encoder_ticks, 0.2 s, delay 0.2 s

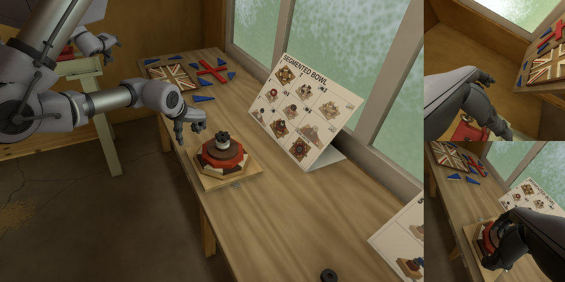R joints -61 -1 137 -3 -39 4, 148 -274 943, 0 0 -100, 100 -5 0, 61, tips 15 9 125, 24 85 125, 5 84 125, -11 40 66, -27 38 59. L joints -26 18 129 143 51 -149, 398 338 1004, 37 52 -77, -87 -11 -48, 96, tips 15 12 123, 26 -105 124, 5 -106 125, -16 -106 122, -40 -102 103. Torso joints 613. Base. Camera -364 -681 1461, 65 41 -64, 53 -85 -1
1350,2041,3603,2018,1609,2090,61,15,9,125,24,85,125,5,84,125,-11,40,66,-27,38,59,1755,2254,3514,3673,2632,354,96,15,12,123,26,-105,124,5,-106,125,-16,-106,122,-40,-102,103,613,0,0,2048

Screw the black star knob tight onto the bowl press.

done
